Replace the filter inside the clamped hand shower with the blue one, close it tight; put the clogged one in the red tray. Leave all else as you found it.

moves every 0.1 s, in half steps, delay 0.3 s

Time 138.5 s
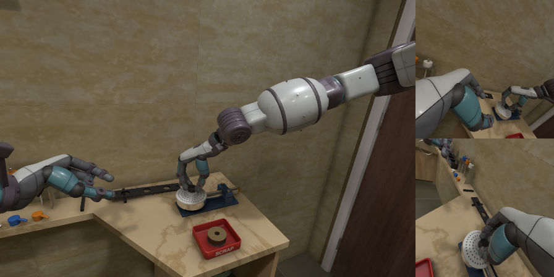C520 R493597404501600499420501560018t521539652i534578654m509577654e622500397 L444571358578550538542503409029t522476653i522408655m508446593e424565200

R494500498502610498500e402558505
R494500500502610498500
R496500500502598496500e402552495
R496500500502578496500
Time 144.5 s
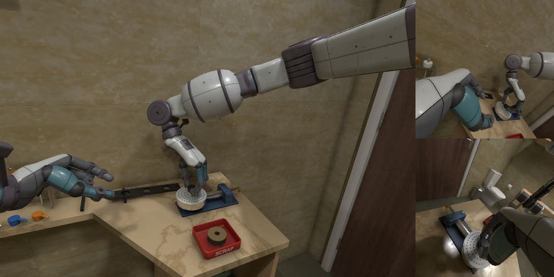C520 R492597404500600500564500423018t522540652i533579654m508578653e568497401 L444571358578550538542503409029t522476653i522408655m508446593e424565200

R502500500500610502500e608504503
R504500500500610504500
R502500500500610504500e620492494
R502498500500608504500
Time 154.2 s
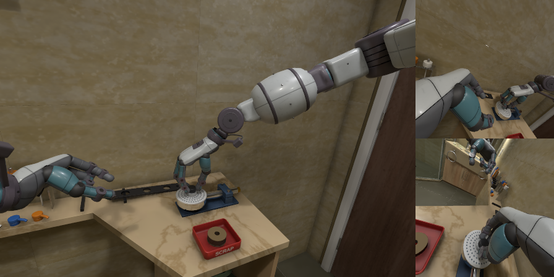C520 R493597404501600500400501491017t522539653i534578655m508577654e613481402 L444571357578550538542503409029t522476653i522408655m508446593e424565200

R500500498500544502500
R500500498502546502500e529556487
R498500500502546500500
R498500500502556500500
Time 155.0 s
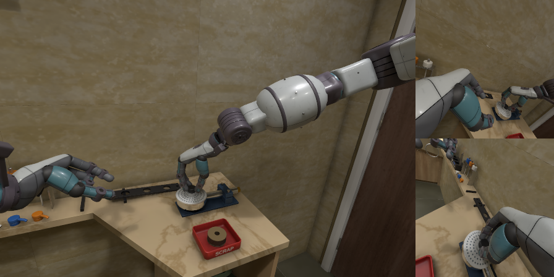C520 R493597403500600499413501549017t520539653i534577655m508577654e621494399 L444571358578550538542503409029t522476653i522408655m508446593e424565200

R496502500504612498500
R496500500502610498500e396556499
R498500500502596496500
R498500500502576494500
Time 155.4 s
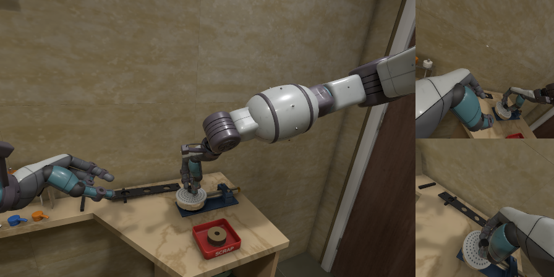C520 R492597403499600499474501597017t521539653i534576655m508577654e607510398 L444571358578550538542503409029t522476653i522408655m508446593e424565200

R500500500502544496500
R500500500
hold
hold
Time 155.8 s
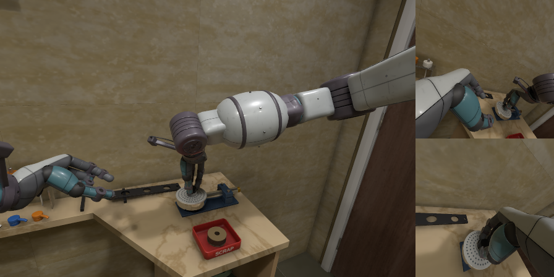C520 R492597403499600499537501593017t520540653i534576654m508578654e593519397 L444571358578550538542503409029t522476653i522408655m508446593e424565200

Rt504517495i498490497m500493497
R500500500500498498500t501506498i499497499m500497499
R500500500500496498500t500499500i500501500m500501500
R500500502500492500500e504488504
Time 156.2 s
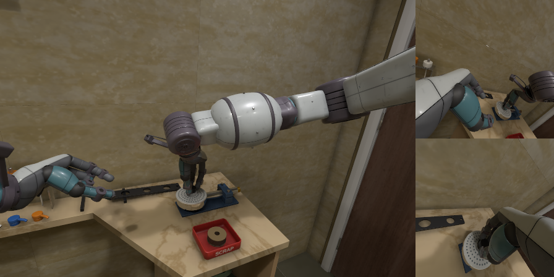C520 R492597403499600500539500592017t521540653i534577655m508578654e592519397 L444571358578550538542503409029t522476653i522408655m508446593e424565200

R500500500500478500500i500501500m500501500e518480507
R502500500500458500500t501500500m500501500
R502502500500428500500t500498500i500503500m500503500
R502500502500402500500t500494500i500506500m500506500e590448506
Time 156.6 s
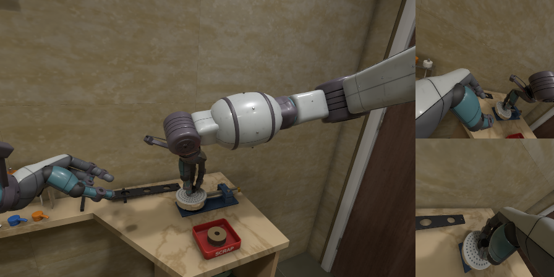C520 R492597404500600500534500594021t520537653i534578655m508579654e593516398 L444571358578550538542503409029t522476653i522408655m508446593e424565200

R504498500498390500500t500493500m501506500
R504498500498388502500t501495500i499503500m501503500e596440497
R504500500498396502500t501499500m501499500
R504498500498406502500e556444497
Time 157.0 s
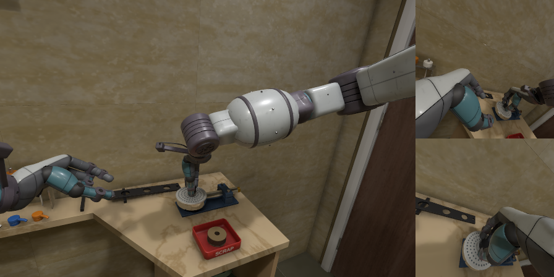C520 R492597404501600500477500597029t521533653i534582655m508584654e609507399 L444571358578550538542503409029t522476653i522408655m508446593e424565200

R502498500496418502500m500499500
R500498502496432502500t500501500
R500500502496444502500e492446510
R500500502498448502500
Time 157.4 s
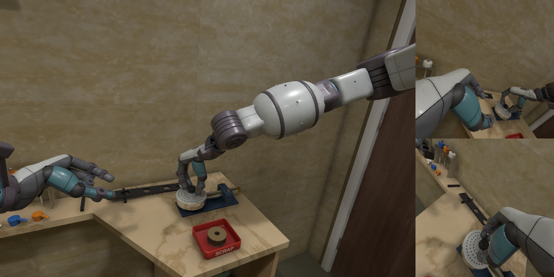C520 R493597403502600501417501556033t521531653i533584655m509584654e620495399 L444571358578550538542504409029t522476653i522408655m508446593e424565200

R498498502498450502500
R500498502498458500500
R498498504498466500500e464454510
R498500504498468498500e484492505
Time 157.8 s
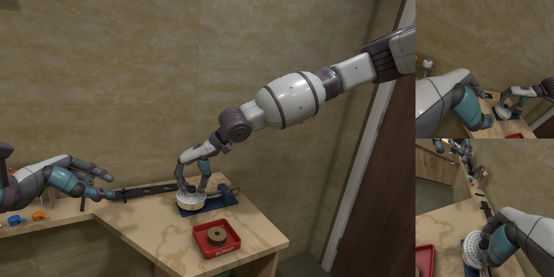C520 R493597403500600501402500521032t521531653i533584655m509584654e618487400 L444571358578550538542503409029t522476653i522408655m508446593e424565200

R500500502498468498500
R502500500500466500500e516550495
R500498502500466500500e518558491
R500502500498460500500
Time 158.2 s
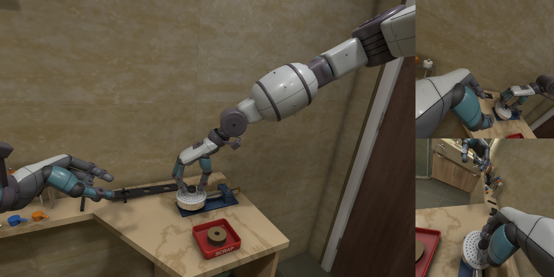C520 R492597404500600500400500493032t522531653i533584655m509584654e612478402 L444571357578550538542503409029t522476653i522408655m508446593e424565200

R500500502500448500500
R498502500500438500500
R498502502500430500500
R498502502500414498500e424526510
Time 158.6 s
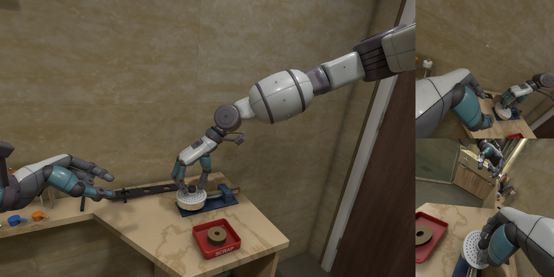C520 R493597404500600500407500462032t522532653i533584655m509584654e613492401 L444571358578550538542504409029t522476653i522408655m508446593e424565200

R498502502500398498500
R494500500500388498500e382510508
R494500500502388496500
R494498502502388496500e380492500
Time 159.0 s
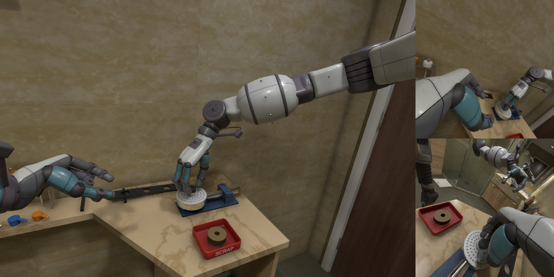C520 R493597404499600500444500417032t522532653i533584655m509584654e600499402 L444571358578550538542503409029t522476653i522408655m508446593e424565200

R498502500502388496500
R498500500504388496500e402480493
R498498502504392496500
R498498502504404496500e436472493
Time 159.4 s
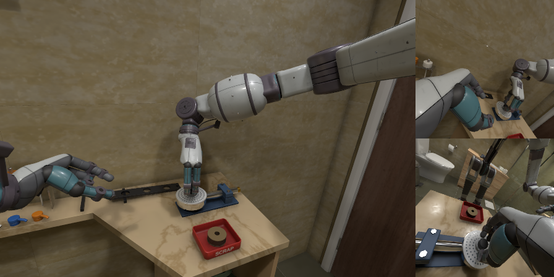C520 R492597404498600499523499403032t522532653i533584655m509584654e577499402 L444572358578550538542503409029t522476653i522408655m508446593e424565200

R500504500504426496500
R500498502504458498500
R500498502
hold
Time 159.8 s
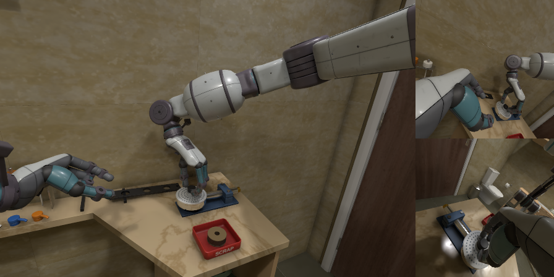C520 R492598404499600498579500438032t522532653i533584655m509584654e565496401 L444571358578550538542503409029t522476653i522408655m508446593e424565200

hold
hold
Rt500501500i500499500
R500500500502502500500t500504500i500496500m500496500
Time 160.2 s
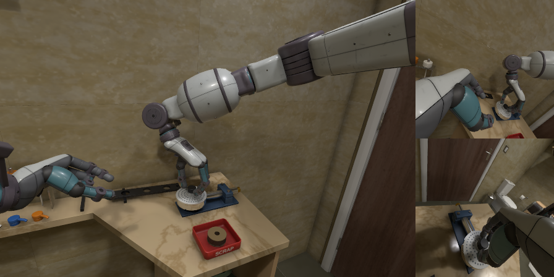C520 R492597404500600499589500454032t522532653i533584655m509584654e563494401 L444571358578550538542503409029t522476653i522408655m508446593e424565200

R500500502502504500500t500505500i500495500m500495500
R500500502500504500500t500505500i500494500m500495500
R500500500500504500500t500505500i500499500m500495500
R500500500500504500500t500504500m500500499
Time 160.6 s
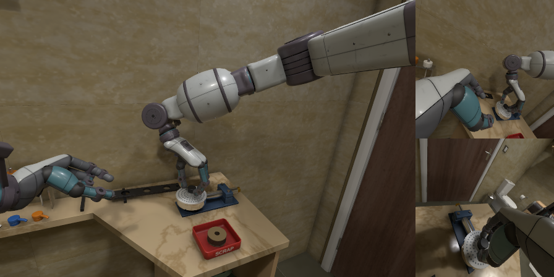C520 R491597404500600500588500453028t522534653i533582655m509582655e563494401 L444571358578550538542503409029t522476653i522408655m508446593e424565200

R500500500500508500500t500500499i500497499m500499499
R500500500500526500500t500508497i499492498m500495498
R500500500500550500500t501517495i499489497m499490497e520510503
R500502502500576502500
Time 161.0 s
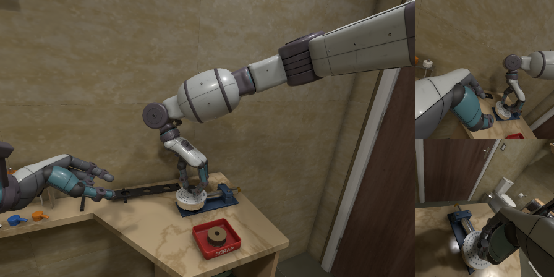C520 R492597404500600500587500451022t522537654i534580655m509580655e563494401 L444571358578550538542503409029t522476653i522408655m508446593e424565200

R502500502500594502500t502515496m499493497e560516505
R502500502498602502500t502514496
R502500502498606502500t503516495i498490497m500492497e590510506
R502500500498606502500t503519494i498489497m500491497
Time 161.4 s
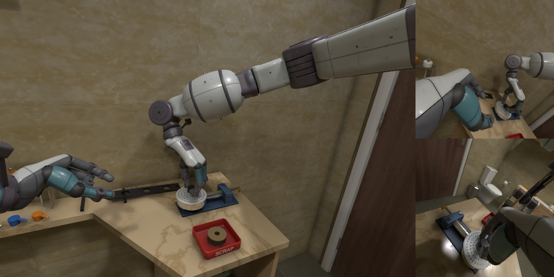C520 R492597404500600501564500424018t521539653i534578655m509578654e568497401 L444571358578550538542503409029t522476653i522408655m508446593e424565200

R502500500500606504500t503521493i498488496e610500501
R502500500500606504500
R502500500500604504500m500491496e610486493
R502500500500594504500
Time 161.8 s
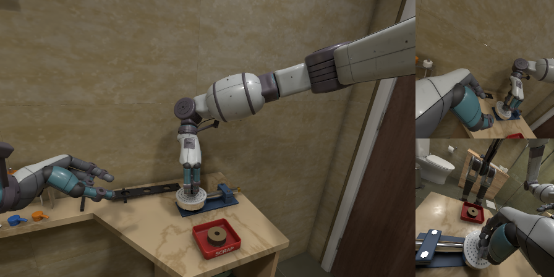C520 R492597404502600500483501402018t522539653i534578655m509577654e592499402 L444571358578550538542503409029t522476653i522408655m508446593e424565200

R502500498500586504500e576470492
R500500498500574504500
R500500498502554502500
R500500498502540502500
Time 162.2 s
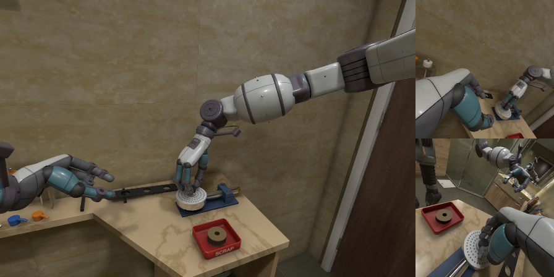C520 R492597404502600500426501433018t521539653i535577654m509578654e607496402 L444571357578550538542503409029t522476653i522408655m508446593e424565200

R498500500500536502500e504460504
R498498500500534502500e490448506
R500498498500534500500e492456504
R500500498500536500500e506486500
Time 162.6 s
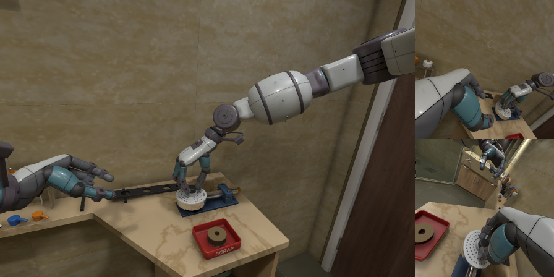C520 R493597404501600500403501474018t521539653i535577654m509577654e615487401 L444571358578550538542503409029t522476653i522408655m508446593e424565200

R498500498500536500500t504519494i497490497m499492497e524522493
R500500496500538500500t504521493i497490497e537550488
R500500498502536500500t505522493i497489497
R500500500502524500500m500491497
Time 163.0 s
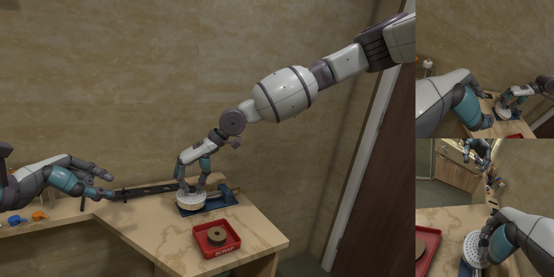C520 R493597404500600499400500500018t521539653i535577654m509577653e616484401 L444571358578550538542503409029t522476653i522408655m508446593e424565200

R498498500
Rt503519494i498489496m500492497
Rt503516495i499491497m500494498
Rt502514496i499492498m500495498
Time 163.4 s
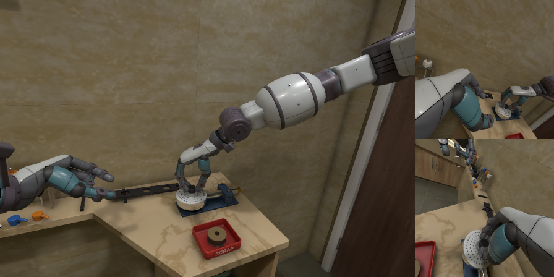C520 R493597404500600500402500521018t522539653i533578655m509577654e620491400 L444571358578550538542503409029t522476653i522408655m508446593e424565200

Rt501505499i500497500m500498500
R500500500500498500500t500501500i499500500m500500499
R500502500500496500500t500499500i499501500m500501500
R500502500500492500500
R500502498500480500500i500501500m500501500
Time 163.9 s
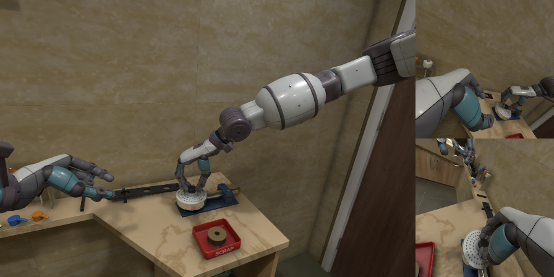C520 R493597404500600500402500521020t522537653i534578655m509577654e620490400 L444571358578550538542503409029t522476653i522408655m508446593e424565200

R500502500500466500500t500498500i500503500m500503500
R500502502500460500500t500495500i500506500m500506500
R500500504500462498500t500494500i500504500m500506500e484494505
R498500502498462498500t500497500m500503501e502532496
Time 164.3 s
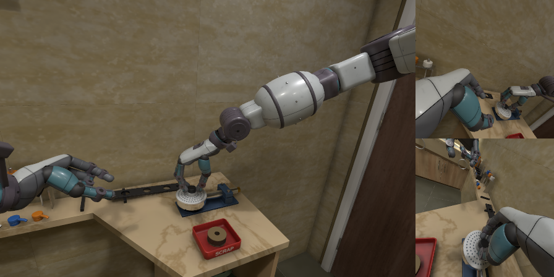C520 R493597403500600500400500510023t522536653i533580655m509579654e619488400 L444571358578550538542503409029t522476653i522408655m508446593e424565200

R500500500498462500500e510554492
R500498502500462500500e510558490
R502502500500452500500e499572488
R498500500500436500500e483586487
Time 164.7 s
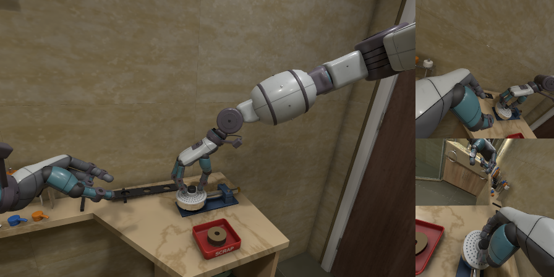C520 R492597404500600500403500478033t521531653i533584655m509585655e616490401 L444571358578550538542503409029t522476653i522408655m508446593e424565200

R498502500500428500500e464576492
R500504502498430498500
R498500502500440498500
R498498502500464498500
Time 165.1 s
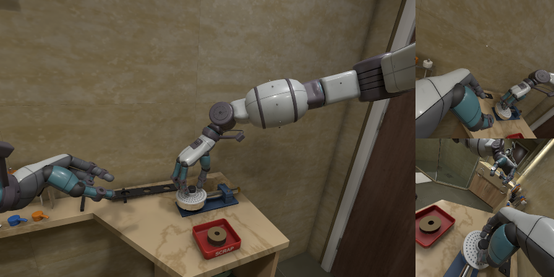C520 R492598404500600500421500438032t521531653i533584655m509584655e613506398 L444571357578550538542503409029t522476653i522408655m508446593e424565200

hold
hold
R500500502502500500500
hold
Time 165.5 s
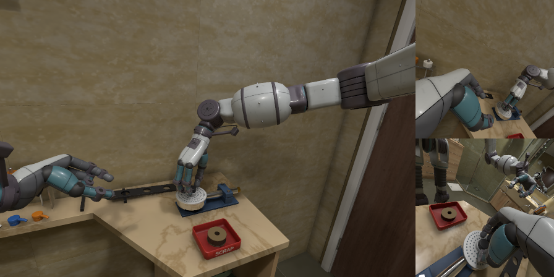C520 R492597404500600499442499418032t521531653i533584655m509584655e606509399 L444571358578550538542503409029t522476653i522408655m508446593e424565200

Rt500503500i500496499m500497499
R500500500500502500500t500506500i500494499m500494499
R502500500500504500500i500494500
R502500500500506500500t500504500m500496500
